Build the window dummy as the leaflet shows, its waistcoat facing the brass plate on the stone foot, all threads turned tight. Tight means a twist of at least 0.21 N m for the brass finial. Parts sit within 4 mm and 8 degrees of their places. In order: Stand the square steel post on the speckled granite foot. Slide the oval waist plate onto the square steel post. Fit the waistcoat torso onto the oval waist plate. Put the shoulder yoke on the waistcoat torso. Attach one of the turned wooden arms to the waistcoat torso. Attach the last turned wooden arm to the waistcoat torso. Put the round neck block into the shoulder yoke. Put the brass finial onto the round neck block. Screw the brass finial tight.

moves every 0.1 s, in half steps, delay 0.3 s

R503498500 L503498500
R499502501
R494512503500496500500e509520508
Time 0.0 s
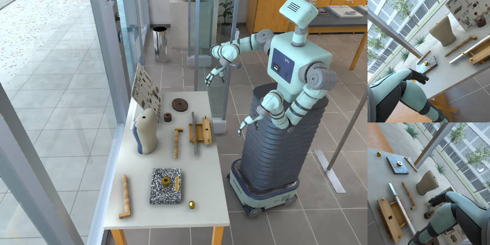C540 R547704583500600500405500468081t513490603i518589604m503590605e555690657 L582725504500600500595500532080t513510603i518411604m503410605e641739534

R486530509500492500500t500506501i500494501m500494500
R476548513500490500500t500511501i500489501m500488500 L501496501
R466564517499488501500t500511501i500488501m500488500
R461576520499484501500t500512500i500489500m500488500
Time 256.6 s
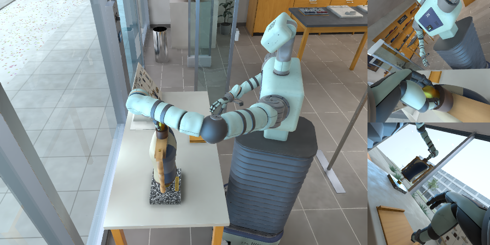C540 R550756583448577463438436456064t513501605i520578605m505578605e649706629 L479682464500600500439500421018t514477604i520446605m506445605e526642415

L503498500499598501500
L504498499499598501500
L501498499497600500500
L501498499497600500500
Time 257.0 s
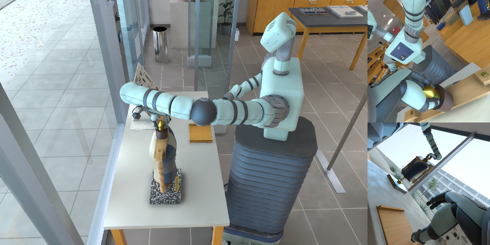C540 R550757584448577463437436456064t513501605i520578605m505578605e649706629 L479682464500600501402500482018t514477604i520446605m505446605e520635430

L501498499500598500500
L501498499500598500500t500472488
L501498496500592500500
L503498497500558500500
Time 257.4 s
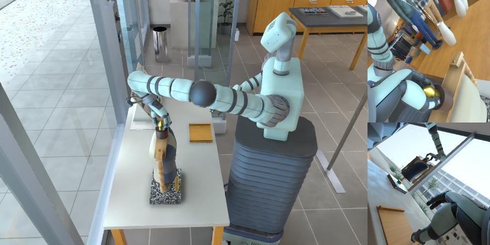C540 R550757584448577463438436456064t513501605i520578605m505578605e649706629 L479682464500600500415500553018t515477604i520446605m504446605e520626441

hold
Lt498472488i498515494m501514494
hold
hold
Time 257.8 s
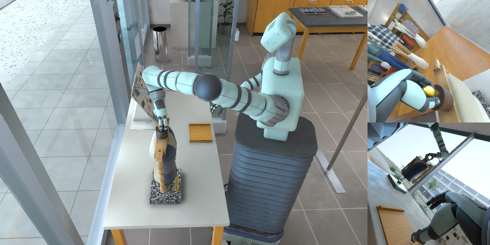C540 R550757584448577463438436456064t513501605i520578605m505578605e649706629 L479682464500600500462500592018t515477604i520446606m504446605e524620440

L501496499
L501498499500506500500
L501498499500532500500
L501496499500554500500
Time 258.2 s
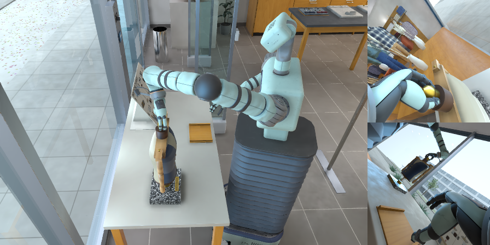C540 R550757584448577463437436456064t513501605i520578605m505578605e649706629 L479682464500600500462500593018t514477604i521447605m506446605e524620440

L503496497501540501500
hold
L501498499500502500500
hold
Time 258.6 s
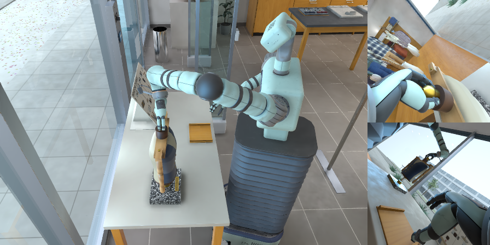C540 R550757584448577463438436456064t513501605i520578605m505578605e649706629 L479682464500600500483500598018t514477604i521447605m506446605e525619438

hold
L501498499500514500500
L501498499500526500500
L501496499501520501500
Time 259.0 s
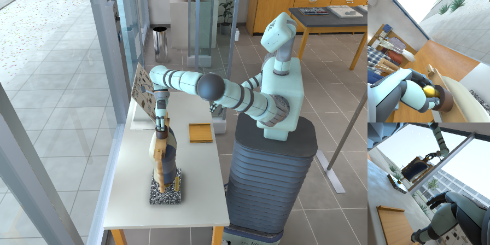C540 R550757584448577463438436456064t513501605i520578605m505578605e649706629 L479682464500600500489500599018t514477604i521447605m506446605e526618437

hold
L501498499500502500500
hold
L501496499500502500500
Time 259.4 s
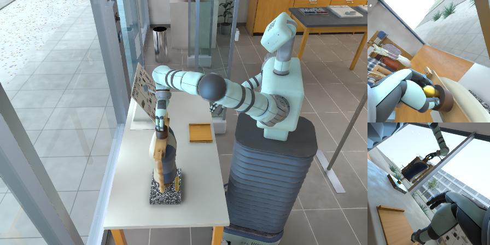C540 R550757584448577463438436456064t513501605i520578605m505578605e649706629 L479682464500600500501500600018t514477604i521447605m506446605e527618436

L501498499500514500500
L501498499500526500500
L503496497500520500500
hold
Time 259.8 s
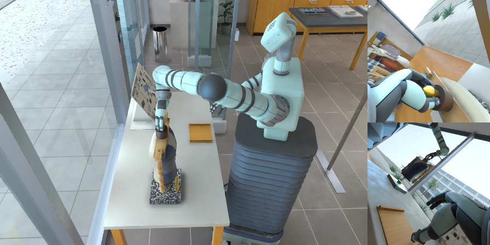C540 R550757584448577463438436456064t513501605i520578605m505578605e649706629 L479682464500600500501500600018t514477604i521447605m506446605e527618435

L501498499
hold
L501498499501502501500
L501498499500514500500
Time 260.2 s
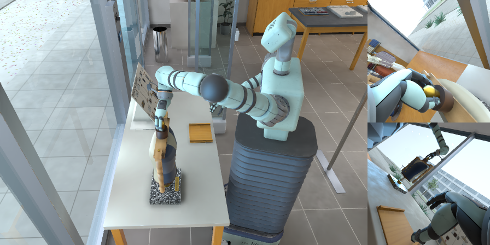C540 R550757584448577463438436456064t513501605i520578605m505578605e649706629 L479682464500600500513500599018t515477604i521447605m506446605e528617434

L501498499500526500500
hold
L501496499500508500500
Lt496472488i497514495
hold
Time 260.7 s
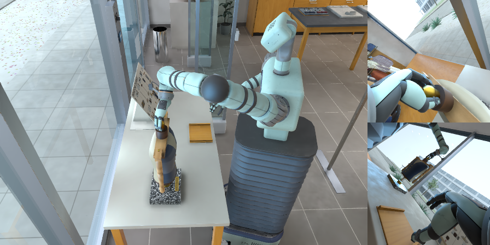C540 R550757584448577463438436456064t513501605i520578605m505578605e649706629 L479682464500600500523500597018t515477604i521447605m506446605e529617432

L501498499501502501500
L501498499501514501500
L501498499500524500500
L501498499500520500500
